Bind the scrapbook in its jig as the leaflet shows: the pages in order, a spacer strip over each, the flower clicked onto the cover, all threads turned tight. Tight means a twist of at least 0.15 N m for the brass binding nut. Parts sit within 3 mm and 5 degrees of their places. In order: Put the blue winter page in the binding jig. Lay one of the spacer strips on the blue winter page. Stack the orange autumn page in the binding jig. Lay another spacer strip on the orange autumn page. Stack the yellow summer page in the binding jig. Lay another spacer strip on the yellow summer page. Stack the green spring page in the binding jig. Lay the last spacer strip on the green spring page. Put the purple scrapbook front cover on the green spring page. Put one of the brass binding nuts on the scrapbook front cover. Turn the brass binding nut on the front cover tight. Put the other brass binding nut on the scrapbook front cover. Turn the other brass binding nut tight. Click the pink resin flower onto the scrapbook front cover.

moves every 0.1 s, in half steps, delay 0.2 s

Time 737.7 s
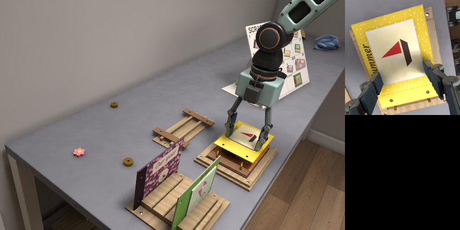C532 R561616415500600500581500442075e604478381

R480500474
R490502485
R496504493
R499508498
R500510500
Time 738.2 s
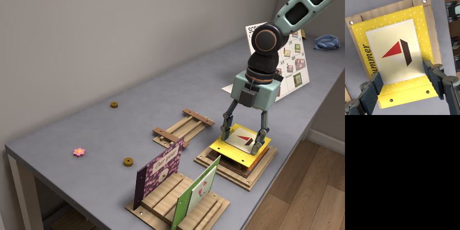C532 R557616410500600500581500442075e602478379

R500508500
R500504500
hold
hold
R500516500
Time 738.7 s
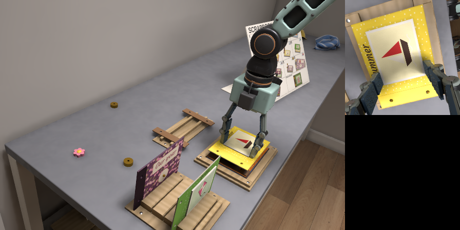C532 R557618410500600500581500442075e601478380

R500528500
R500520500
R500506500502500501511
hold
R500500500
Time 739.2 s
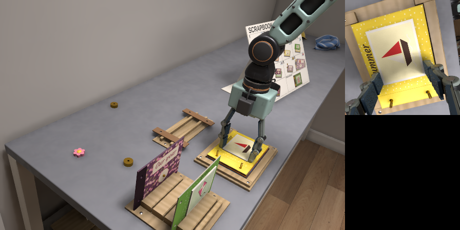C532 R557622410500600500581499442075e599480382

hold
hold
hold
R494476500
R484454504500498500509
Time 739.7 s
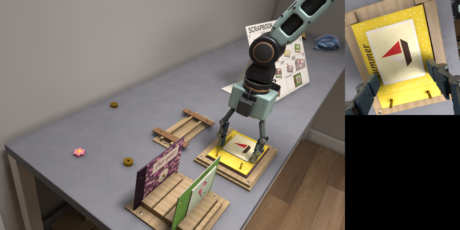C532 R557622410500600501581500442086e599480382

R457462513
R428484521498498499516
R412500523
R412504525500500500510
R412504525
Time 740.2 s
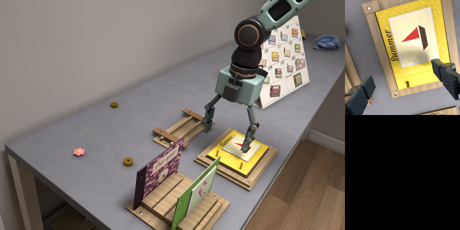C532 R543615414501600500582499443103e595482383

R410506525499498502511
R412508525
R416510524501498502508
R428512519
R448512514
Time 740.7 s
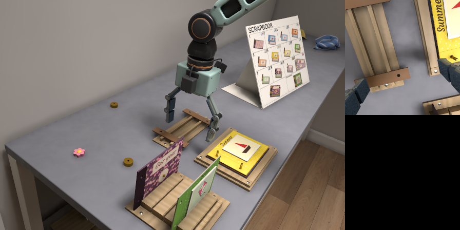C532 R521617421501600499583499444121e584491389

R472508511
hold
hold
hold
hold
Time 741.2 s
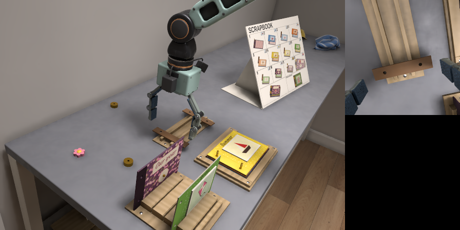C532 R511619423500600500583500444125e576499392

R500518500500502500500
R499536502500504500500
R499542502
R500532500500502500500
R500518500
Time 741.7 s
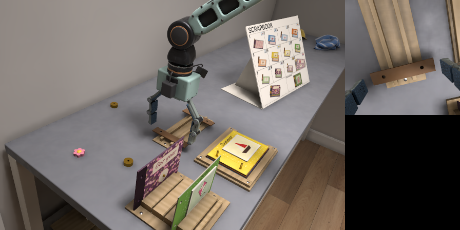C532 R511625424500600500582500443125e574502393

hold
R500500500
R501500498500500500480
hold
R500500500
hold
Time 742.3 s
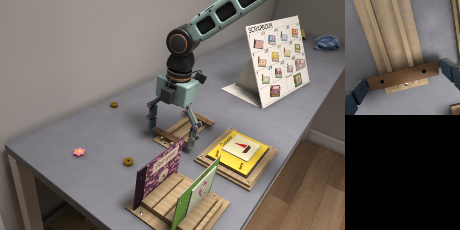C532 R511627424500600500582500442124e574503394

hold
hold
hold
hold
R509474496
R526450489
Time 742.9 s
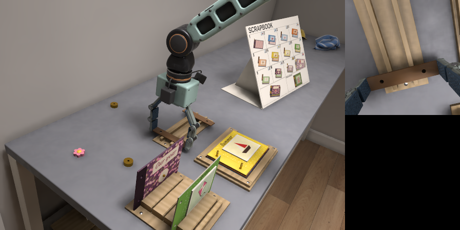C532 R511627424500600500582500442114e574503394

R558456477
R584478466
R598490461
R598492461
R600494462
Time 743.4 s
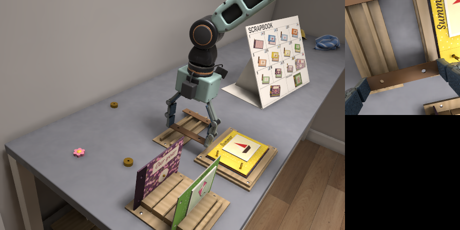C532 R526619418499600500581501442114e583492389

R598498463
R586502466
R566502473499500498500
R535502485
R512502495
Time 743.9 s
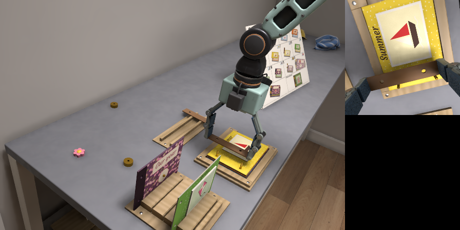C532 R551618407499600500581501442114e598480381

hold
hold
hold
R488504482
R476508466
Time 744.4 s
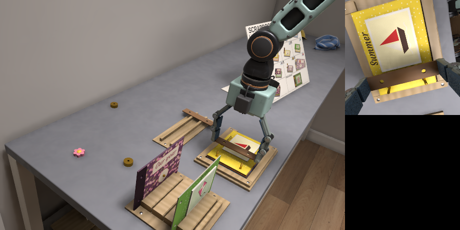C532 R554619406500600500582500442114e600478379

R478508469
R486506482
R496506493
R499506498
R500508500
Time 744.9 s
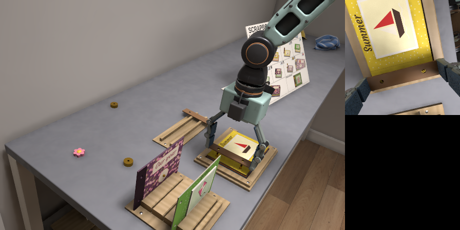C532 R550620400500600500582500442114e596479378

R500508500
hold
hold
hold
R500514500
R500526500
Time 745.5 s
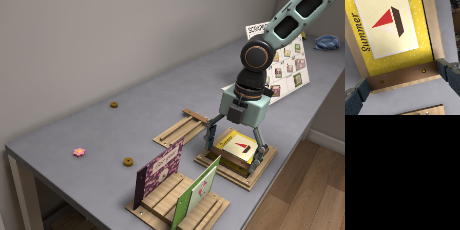C532 R550622400500600500582500442114e595480379

R500520500
R500506500500500500511
R500504500
hold
hold
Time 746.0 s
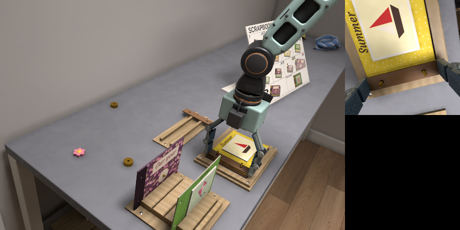C532 R550625400500600500582501442115e593481380

R500500500500500500500
R500500500
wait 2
R498468499
R497436497500500500487
R494420486
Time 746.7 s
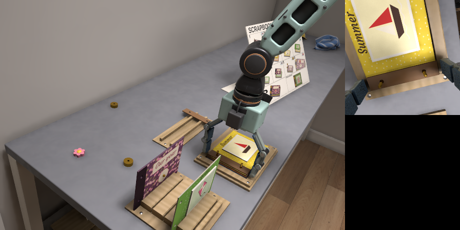C532 R550626400500600500582500442125e593482380

R487418473500500500470
R477412464
R473412457501500502472
R466428445
R457442430500500500467
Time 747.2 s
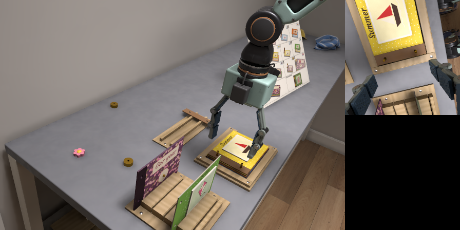C532 R547604395500600501582501442093e604473368

R449466421500500500500
R447484414499500502475
R446494412
R447496414499498502473
R451496418
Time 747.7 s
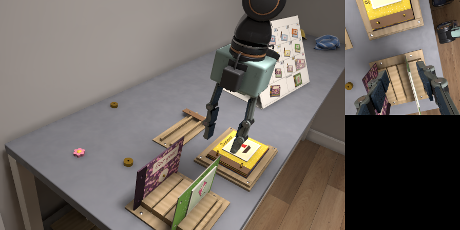C532 R534591376498600502581503442049e606471358

R456496427499500502500
R474498459
R491500487
hold
hold
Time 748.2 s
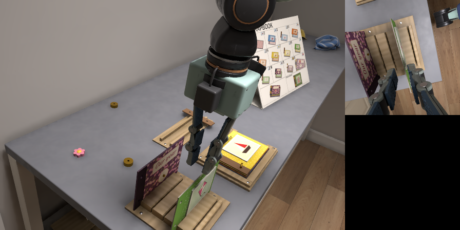C532 R522590357497600503582504442022e599473357

hold
R500524500
R500548500
R500552500
R500542500
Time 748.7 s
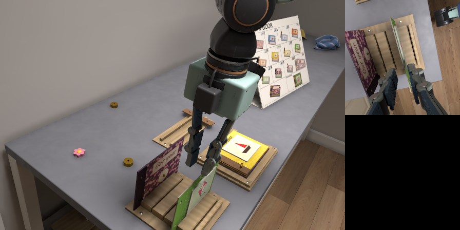C532 R522592356497600502582504442022e598473358

R500524500
R500508500
hold
R500500500500500500478
hold
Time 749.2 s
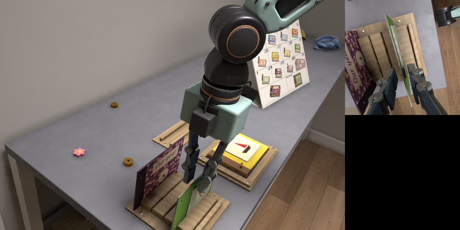C532 R522601356497600502582504442022e592475360

hold
hold
hold
hold
hold
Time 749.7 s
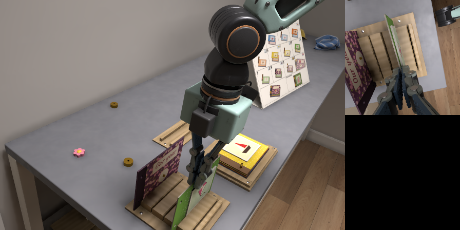C532 R522601356497600502582504442001e592475360

hold
R502464501
R506434508
R524438534
R542462564500500500500
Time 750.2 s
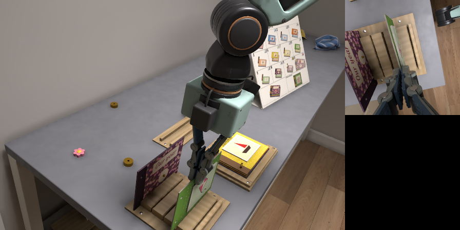C532 R522596357497600502582504442001e594474359

R556482582
R559494585
R559500587
R559500587501500496500
R555502586496500491500
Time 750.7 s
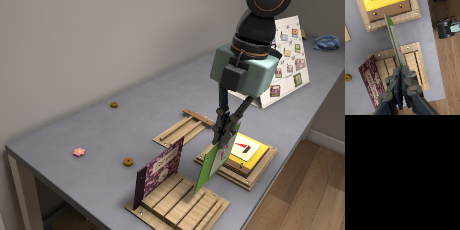C532 R536589375496600502582504442001e608470356

R545504583490500483500
R527506572484500475500
R515508558481500470500
R509510548481500470500
R511512549481500470500
